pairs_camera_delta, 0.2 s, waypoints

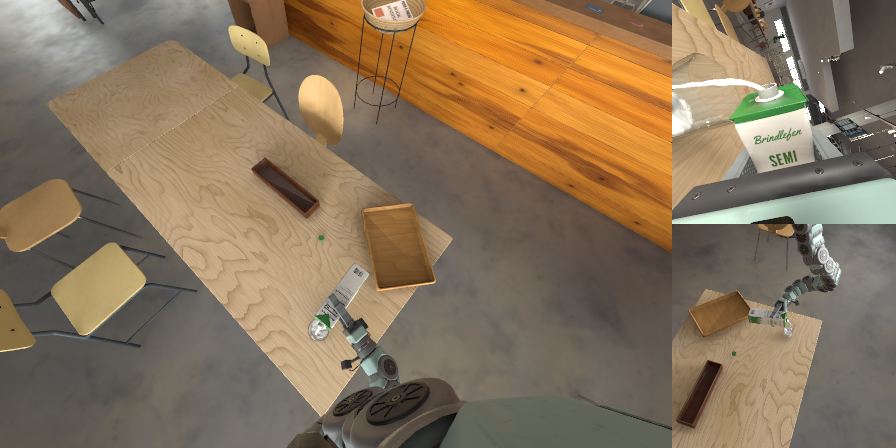R -15 258 772, -60 -72 34, 8 -48 -87, 67. Base. Camera 947, 0 -39 -92

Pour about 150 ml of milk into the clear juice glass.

position x=+0 y=-1 z=-2 rotation rx=+0.3 ry=+0.3 rz=-0.1 grip=-10 | base forward=+0 left=+0 turn_left=+0.0
